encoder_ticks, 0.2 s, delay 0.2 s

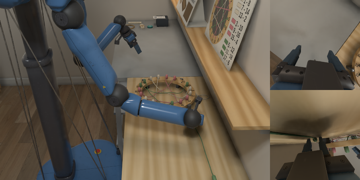R joints 20 21 62 53 -83 87, 596 -210 779, 31 73 -60, -92 39 0, 28. L joints 34 -10 134 4 -97 -11, 388 403 903, 42 20 -89, 37 -93 -3, 94. Torso joints 651. Base. Camera 215 -1175 1578, 9 84 -53, 99 -12 -2
2270,2284,2758,2654,1101,3035,28,2435,1937,3576,2097,943,1919,94,651,0,0,2048

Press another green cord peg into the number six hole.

2269,2285,2754,2654,1104,3033,0,2434,1938,3575,2096,943,1920,94,651,0,0,2048
